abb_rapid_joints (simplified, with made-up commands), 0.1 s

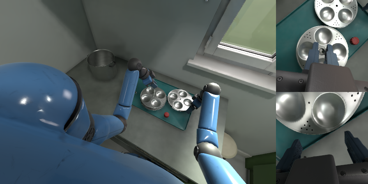R joints -13 33 72 3 -103 -54, 616 -79 57, 3 7 -100, 93 -38 0, 94. L joints 12 17 114 32 -110 -45, 559 205 181, 38 -43 -82, -76 -65 -1, 17. Torso joints 632. Base. Camera 92 39 769, 50 31 -81, 53 -85 0
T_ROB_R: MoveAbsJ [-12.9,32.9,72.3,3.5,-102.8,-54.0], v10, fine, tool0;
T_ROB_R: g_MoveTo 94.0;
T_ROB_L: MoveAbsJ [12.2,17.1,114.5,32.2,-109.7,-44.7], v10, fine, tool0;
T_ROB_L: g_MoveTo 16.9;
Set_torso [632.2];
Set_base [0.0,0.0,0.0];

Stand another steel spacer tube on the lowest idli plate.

T_ROB_R: MoveAbsJ [-12.9,33.0,72.2,3.4,-102.8,-54.0], v10, fine, tool0;
T_ROB_L: MoveAbsJ [11.5,15.6,116.7,32.4,-110.3,-43.8], v150, fine, tool0;
T_ROB_L: g_MoveTo 0.0;
Set_base [0.2,-0.1,0.0];
